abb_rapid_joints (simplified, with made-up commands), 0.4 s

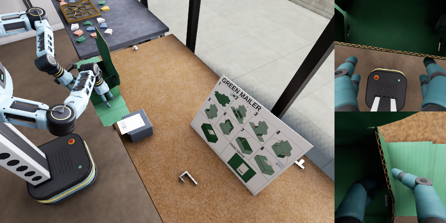R joints 65 38 -81 100 62 -81 153, 489 -130 801, 17 1 -99, -3 -100 -2, 0, tips 17 -4 129, 19 8 130, -19 49 131, -19 -28 132. L joints 84 17 -104 119 -122 87 23, 366 2 837, 34 4 -94, 11 -99 0, 112, tips 18 66 131, 19 -66 131, -19 -66 131, -19 66 131. Torso joints 653. Base. Camera 398 -933 1629, 31 53 -79, 86 -51 -1
T_ROB_R: MoveAbsJ [64.8,38.3,-81.0,99.7,61.6,-81.2,153.0], v10, fine, tool0;
T_ROB_R: g_MoveTo 0.0;
T_ROB_R: Set_thumb [17.5,-4.5,129.2];
T_ROB_R: Set_index [18.6,7.8,130.0];
T_ROB_R: Set_middle [-18.6,49.3,131.2];
T_ROB_R: Set_ring [-18.6,-28.2,132.1];
T_ROB_L: MoveAbsJ [83.5,16.6,-103.5,118.6,-121.6,87.2,22.6], v10, fine, tool0;
T_ROB_L: g_MoveTo 111.7;
T_ROB_L: Set_thumb [18.3,66.4,130.9];
T_ROB_L: Set_index [18.6,-65.9,131.0];
T_ROB_L: Set_middle [-18.6,-65.9,131.1];
T_ROB_L: Set_ring [-18.6,65.8,131.4];
Set_torso [652.5];
Set_base [0.0,0.0,0.0];

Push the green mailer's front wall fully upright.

T_ROB_R: MoveAbsJ [64.2,37.1,-82.0,97.3,61.0,-80.9,152.3], v30, fine, tool0;
T_ROB_R: Set_thumb [18.3,13.3,119.8];
T_ROB_R: Set_index [18.6,-28.8,101.8];
T_ROB_R: Set_middle [-18.6,34.3,132.2];
T_ROB_R: Set_ring [-18.6,-31.2,130.1];
T_ROB_L: MoveAbsJ [83.5,16.6,-103.4,117.9,-121.5,86.9,22.1], v10, fine, tool0;
T_ROB_L: Set_thumb [19.0,65.2,131.7];
T_ROB_L: Set_index [18.6,-65.9,130.7];
T_ROB_L: Set_middle [-18.6,-66.3,130.7];
T_ROB_L: Set_ring [-18.6,65.7,131.5];
Set_torso [651.5];
Set_base [0.1,-0.1,0.0];
